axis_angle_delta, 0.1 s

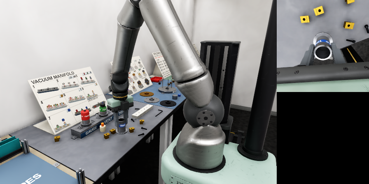R -29 -367 92, 1 0 -100, -94 35 -1, 37. Base. Camera 582 109 494, -81 -50 -31, -53 85 -1

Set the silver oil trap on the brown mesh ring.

position: -3.7 -3.3 1.4; rotation: 0.07 0.31 -0.95 1.6; gripper: 0.0
base: 0.0 0.0 0.0
